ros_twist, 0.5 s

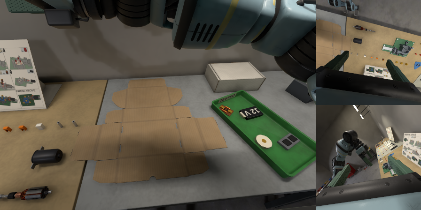R 446 213 464, -8 100 3, 90 9 -43, 110. L 382 442 386, 0 0 -100, 0 100 0, 110. Base. Head -5 46. Camera 179 -7 496, 69 -6 -72, -9 -100 0

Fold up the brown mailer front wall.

right_twist: {linear: {x: 0.128, y: -0.039, z: -0.076}, angular: {x: 0.24, y: 1.55, z: -0.70}}
right_gripper: {position: 0.110}
left_twist: {linear: {x: 0.000, y: 0.000, z: 0.000}, angular: {x: 0.00, y: 0.00, z: 0.00}}
left_gripper: {position: 0.110}
cmd_vel: {linear: {x: 0.000, y: 0.000}, angular: {z: 0.000}}
head: {pan: 0.00, tilt: 0.00}
